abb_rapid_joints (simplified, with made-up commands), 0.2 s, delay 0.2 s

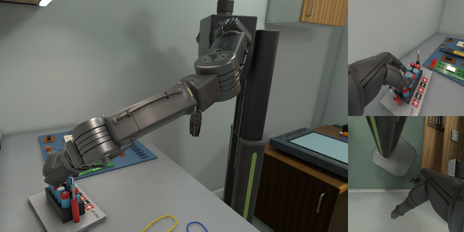R joints -58 10 -3 132 3 -72 -75, 87 -249 804, -5 -60 -80, 10 79 -60, 81, tips 13 -10 103, 18 89 104, 3 90 105, -11 90 102, -24 88 86. L joints 43 69 -58 50 140 -53 -37, 515 513 971, 2 -57 -82, -100 -3 -1, 5, tips 13 -28 104, 13 -53 105, 6 -38 53, -9 -36 47, -18 -35 43. Torso joints 841. Base. Camera 302 1015 1285, -6 -95 -31, -100 5 3
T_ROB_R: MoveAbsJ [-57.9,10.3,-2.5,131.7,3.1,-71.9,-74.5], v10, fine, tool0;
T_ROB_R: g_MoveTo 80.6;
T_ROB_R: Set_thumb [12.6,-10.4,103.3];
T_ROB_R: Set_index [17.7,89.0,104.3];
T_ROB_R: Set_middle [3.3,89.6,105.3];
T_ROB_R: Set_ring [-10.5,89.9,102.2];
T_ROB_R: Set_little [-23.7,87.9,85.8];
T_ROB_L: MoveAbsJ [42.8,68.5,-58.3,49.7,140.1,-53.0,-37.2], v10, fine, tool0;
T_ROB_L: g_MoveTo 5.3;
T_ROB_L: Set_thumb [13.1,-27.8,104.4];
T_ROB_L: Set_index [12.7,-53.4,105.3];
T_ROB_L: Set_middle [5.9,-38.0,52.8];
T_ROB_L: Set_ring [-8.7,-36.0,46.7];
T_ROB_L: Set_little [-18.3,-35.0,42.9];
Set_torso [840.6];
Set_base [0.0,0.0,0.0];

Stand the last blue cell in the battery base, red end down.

T_ROB_R: Set_thumb [12.5,-10.3,103.3];
T_ROB_L: MoveAbsJ [41.5,68.3,-57.3,49.4,141.4,-52.1,-39.4], v30, fine, tool0;
T_ROB_L: g_MoveTo 0.0;
T_ROB_L: Set_thumb [14.3,-39.7,100.5];
T_ROB_L: Set_index [14.7,-40.5,101.3];
T_ROB_L: Set_middle [5.8,-38.0,52.7];
T_ROB_L: Set_ring [-9.0,-35.4,47.1];
T_ROB_L: Set_little [-17.9,-35.0,42.9];
Set_base [-0.1,0.1,0.0];
